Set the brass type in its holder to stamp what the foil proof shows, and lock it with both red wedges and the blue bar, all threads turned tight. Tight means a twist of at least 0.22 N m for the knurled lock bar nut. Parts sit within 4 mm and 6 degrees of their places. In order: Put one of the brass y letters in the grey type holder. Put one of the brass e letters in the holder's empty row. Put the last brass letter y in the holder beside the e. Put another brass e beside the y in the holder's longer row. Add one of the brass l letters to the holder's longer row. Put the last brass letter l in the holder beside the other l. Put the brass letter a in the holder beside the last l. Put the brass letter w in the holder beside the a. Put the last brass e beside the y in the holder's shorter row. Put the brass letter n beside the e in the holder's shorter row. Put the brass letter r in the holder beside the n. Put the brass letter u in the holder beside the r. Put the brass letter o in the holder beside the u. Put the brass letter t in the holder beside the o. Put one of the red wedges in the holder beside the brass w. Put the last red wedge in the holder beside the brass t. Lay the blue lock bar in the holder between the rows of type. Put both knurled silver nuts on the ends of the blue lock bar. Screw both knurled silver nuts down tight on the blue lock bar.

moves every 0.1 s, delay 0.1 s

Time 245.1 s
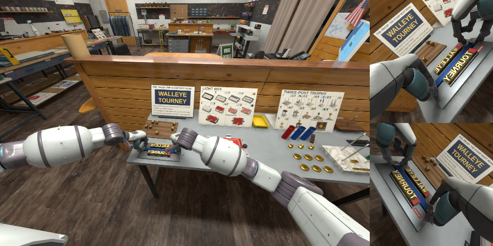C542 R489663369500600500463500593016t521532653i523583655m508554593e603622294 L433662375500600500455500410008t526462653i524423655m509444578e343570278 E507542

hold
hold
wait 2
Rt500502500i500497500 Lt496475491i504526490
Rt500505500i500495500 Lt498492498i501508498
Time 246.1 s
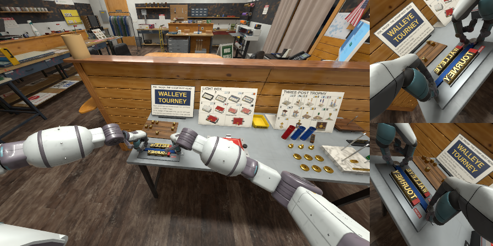C542 R488663369500600500463500593011t521534653i523578655m508554593e603622294 L433662375499600500457500410011t526464653i524421655m509444578e343570278 E507542

Rt502518496i502486495m501500498 Lt499503500i499498500
Rt504531490i505474489m501499496 Lt498507500i499493500m500501505
Rt505538486i507466485 Lt496508499i498491500m500501507
Rm500500496 Lt497504500i499495500m500500507
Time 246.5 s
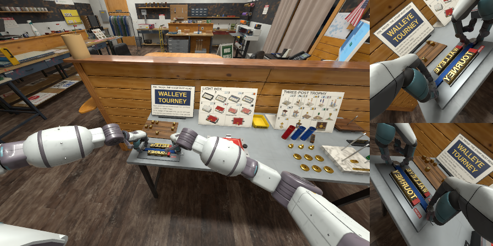C542 R489663369500600500463500593008t521536653i525575654m509554590e602622294 L433662375499600500457500410017t525469654i523417655m509445581e343570278 E507542

Rm500500496 Lm500500508
Rm500500496 Lt499499500m500500507
R500499500500502500500m500500496 Lm500501505
R500499500500507500500 L500498500t499499500m500500503
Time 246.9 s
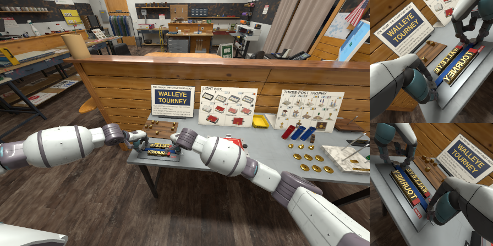C542 R488663369500600500463500593007t520537653i524575654m509553586e603622294 L434662375499600500457500410021t522471653i522413655m509446590e343570278 E507542

R500500500500513500500m500500496 L500495500499500499500m500500502
R501500500500516500500 L500492500
R501500500500517500500t508536486m500500497 L499489500
R500500500500517499500m500501498 L497486499
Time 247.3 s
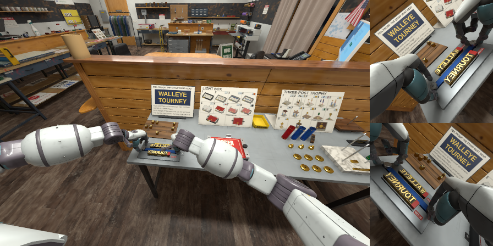C542 R489663369499600500480500598007t517537653i524575654m509554581e599625292 L434660375500600499457500410020t522470653i523413655m509446592e343569277 E507542

R500500500500517499500 L494483499
R499500499500517499500t511536486m500502498e482507501 L491481498500501500500
R499500499501517499500 L488480498500502500500
R499500499501516499500 L486478498500502500500
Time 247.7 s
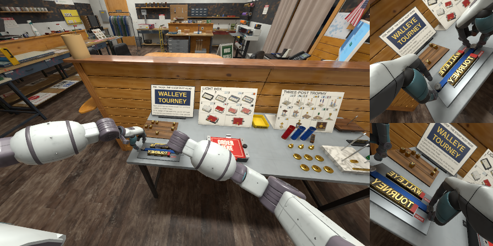C542 R489663369499600500504500600007t515537652i524574654m509555579e592629292 L431653374500600500456500410020t522470653i523413655m509446593e341566275 E507542

R499500499500516499500t515536486i506469486 L487480497500502500500
R499500499499512499500 L490484498500502500500
R499500499500508499500 L494490499
R499500500500506499500 L496493500
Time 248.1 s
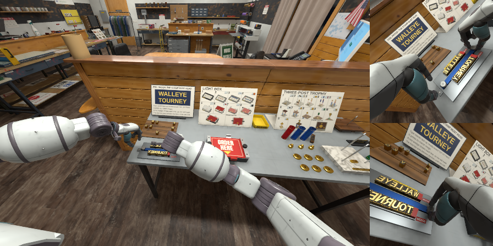C542 R489663369500600500522500597007t514537652i524574654m509556579e586632292 L426645374500600500454500411020t522470653i523413655m509446593e338561271 E507542

R499500500500506500500t517536486 L496493499
R500500499500506500500 L495493499500501500500
R500500499500506500500 L495493499
R499500500500506499500t518537486 L496494499
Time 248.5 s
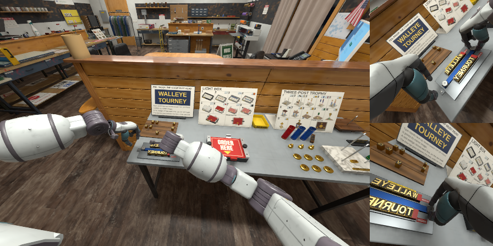C542 R489663369500600501530499595007t514538652i525574654m509556579e583633291 L424643373500600500453500412020t522470653i523413655m509446593e337559269 E507542

R499500500499506499500 L496494499
R499500500499506500500e493500503 L495494499499501500500
R500500499500507500500t519537485 L495494499
R500500499500507500500 L495494500500501500500
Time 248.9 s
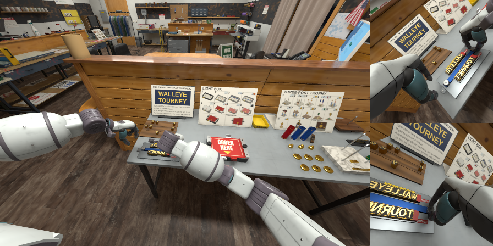C542 R489663369500600500537500593007t514537652i525574654m509556579e580634291 L422640373500600499452499412020t522470653i523413655m509446593e336557268 E507542

R500500500500498500500 L501502500500500500500
Rt520537485i505469486
hold
L500499501
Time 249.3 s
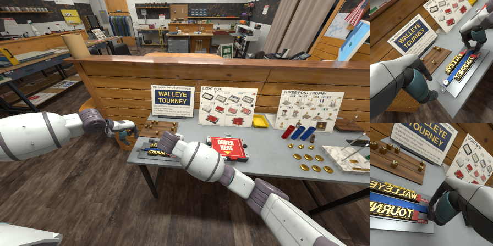C542 R489663369500600501536499593008t517537652i525575654m509556579e580634291 L422640373500600499452499412020t522470653i523413655m509446593e336557268 E507542

hold
Rt512523493i502481493
Rt502504499i500496499
Rt500499500i500501500
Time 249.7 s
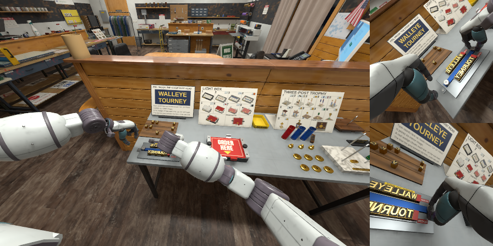C542 R489663369500600501536499593008t517537653i524575654m509556579e581633291 L423640373500600499452499412020t522470653i523413655m509446593e336557268 E507542

hold
Rt501500500
Rt501500500i500501500
Rt501497500i500503500
Rt503493500i498509500m500499506
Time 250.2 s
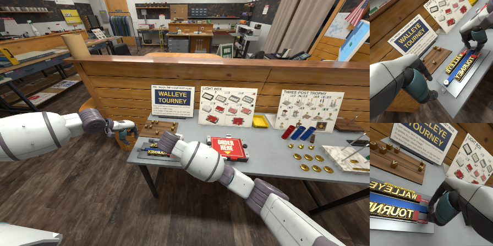C542 R489663369500600501536500593012t516534653i525577655m509556579e580634291 L422640373500600499452499412020t522470653i523413655m509446593e336557268 E507542

Rt505493500i498510500m500498509
Rt503497500i498506500m500499510
Rt502500500m499500507
Rt501502500m499500505
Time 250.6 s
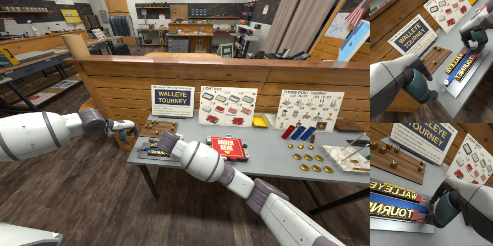C542 R489663369500600501536500593022t520528653i522587655m509554588e580634291 L422640373500600499452499412020t522470653i523413655m509446593e336557267 E507542

R500499500m500500503
R500496500499500500500m500500502
R499492501
R499486501m500500501
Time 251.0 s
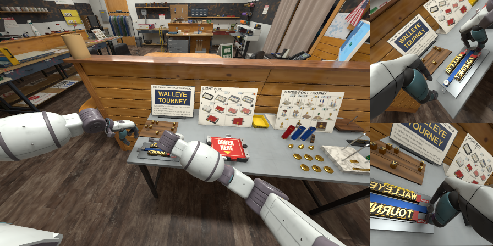C542 R489662369500600500537500593020t521530653i522587655m509554592e580633292 L422640373500600499452499412020t522470653i523413655m509446593e336557267 E507542

R502482499500497500500
R509477496500490500500
R515474494500484500500e531486504
R517472494500481500500
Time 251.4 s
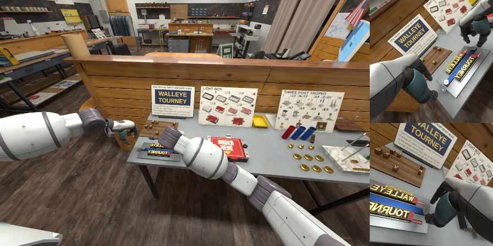C542 R491654368500600500528500596020t521530653i522586655m509554592e583631293 L423640373500600499452499412020t522470653i523413655m509446593e337557267 E507542

R517472494499480500500
R517473494499480500500
R516474494499480500500
R516477493500480501500
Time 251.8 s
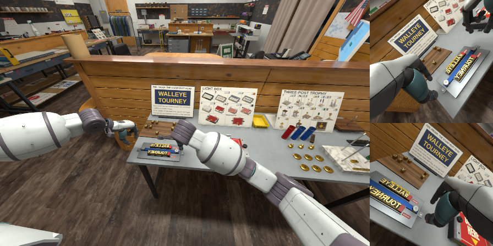C542 R498643365501600500501500600020t521530653i522586655m509554592e597625294 L422640373500600499452499412020t522470653i523413655m509446593e336557267 E507542

R517481493499481501500e535482495
R518487493499481501500e535482493
R515490496499483501500
R508497497499490501500
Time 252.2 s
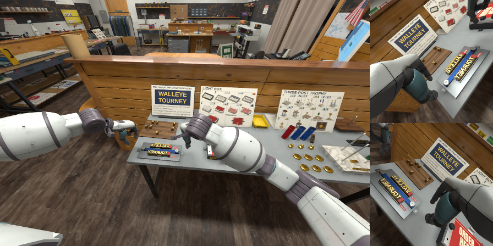C542 R504636363501600500474500596020t521530653i522586655m509554592e610618293 L422640373500600499452499412020t522470653i523413655m509446593e336557268 E507542

hold
hold
R500500500500500500500
R500500500
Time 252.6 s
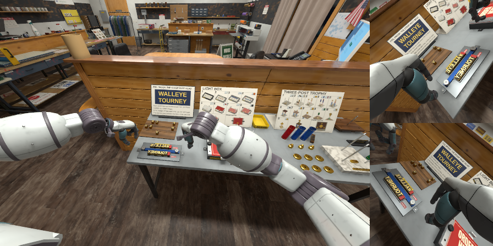C542 R506635362500600500468500595020t521530653i522586655m509554592e615616291 L423640373500600499452499412020t522470653i523413655m509446593e337557267 E507542

hold
hold
hold
hold
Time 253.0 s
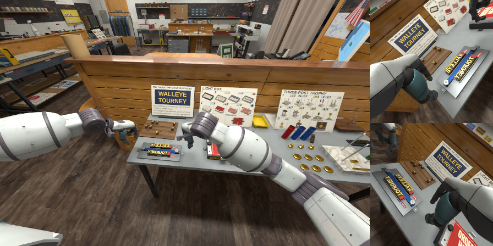C542 R506635362500600500468500595020t521530653i522586655m509554592e614616291 L422640373500600499452499412020t522470653i523413655m509446593e336557267 E507542

hold
hold
hold
hold
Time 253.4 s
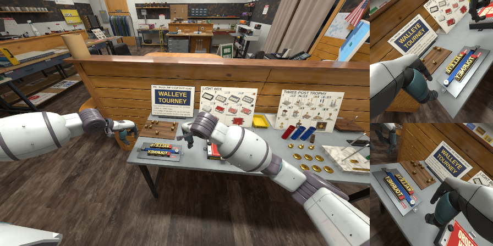C542 R506635362500600500468500595020t521530653i522586655m509554592e614616291 L422640373500600499452499412020t522470653i523413655m509446593e336557267 E507542

hold
hold
hold
hold
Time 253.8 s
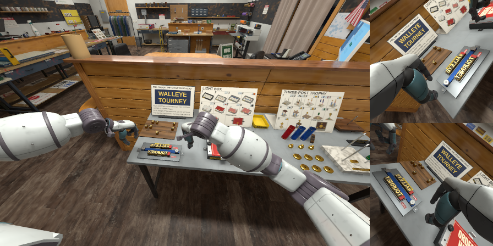C542 R506635362500600500468500595020t521530653i522586655m509554592e614616291 L422640373500600499452499412020t522470653i523413655m509446593e336557267 E507542

done
